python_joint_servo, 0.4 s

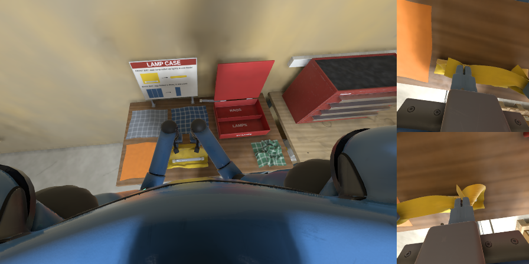R joints -29 3 103 0 -106 29, 403 -37 146, 0 1 -100, 0 -100 -1, 2. L joints -19 0 107 0 -107 20, 410 100 146, 0 0 -100, 1 -100 0, 2. Torso joints 834. Base. Head -6 63. Camera 93 -6 920, 45 -5 -89, -10 -99 0
right.servo_j([-0.500, 0.045, 1.806, 0.008, -1.849, 0.504])
right.gripper.move(0.002)
left.servo_j([-0.338, -0.005, 1.862, -0.001, -1.860, 0.343])
left.gripper.move(0.002)
torso.move(0.834)
base.move(0.000, 0.000, 0.000)
head.move(-0.102, 1.098)

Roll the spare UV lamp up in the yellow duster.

right.servo_j([-0.504, 0.038, 1.826, 0.009, -1.863, 0.508])
left.servo_j([-0.342, -0.011, 1.879, -0.001, -1.871, 0.347])
left.gripper.move(0.001)
